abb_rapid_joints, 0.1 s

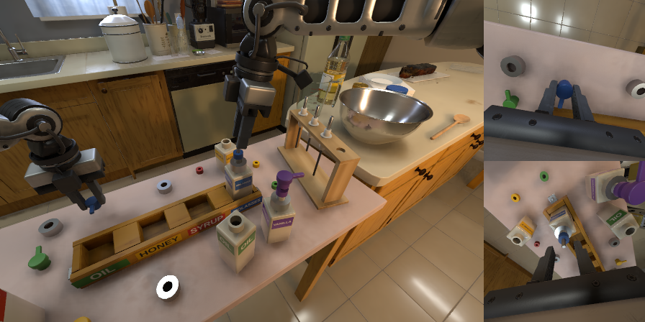R joints 117 31 -107 92 -61 78 146, 463 -85 198, 0 20 -98, -100 0 0, 34. L joints 94 49 -102 91 -87 81 -122, 485 259 54, 0 0 -100, 27 -96 0, 26. Torso joints 401. Base. Camera 123 -17 424, 75 -16 -64, -21 -98 0
T_ROB_R: MoveAbsJ [116.7,30.8,-106.9,91.8,-61.1,77.5,146.1], vmax, fine, tool0;
T_ROB_R: g_MoveTo 33.9;
T_ROB_L: MoveAbsJ [94.4,48.9,-102.3,91.4,-87.5,81.2,-122.5], vmax, fine, tool0;
T_ROB_L: g_MoveTo 25.6;
Set_torso [401.4];
Set_base [0.0,0.0,0.0];

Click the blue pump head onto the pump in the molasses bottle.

T_ROB_R: MoveAbsJ [119.7,33.6,-106.2,90.7,-59.7,82.8,143.4], vmax, fine, tool0;
T_ROB_L: MoveAbsJ [98.0,44.1,-101.8,92.9,-84.6,83.9,-116.2], vmax, fine, tool0;
T_ROB_L: g_MoveTo 16.0;
Set_base [-0.2,0.0,0.0];
